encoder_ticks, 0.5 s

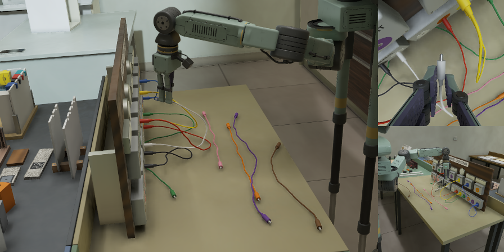R joints -58 109 83 85 -109 -92 5, 782 102 179, 9 -7 -99, -58 -81 0, 11. Torso joints 618. Base. Camera 836 1567 723, -7 -91 -41, -99 11 -7
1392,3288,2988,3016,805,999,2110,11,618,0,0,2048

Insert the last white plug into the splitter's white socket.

1433,3254,3089,3034,880,1098,1712,0,618,0,0,2048
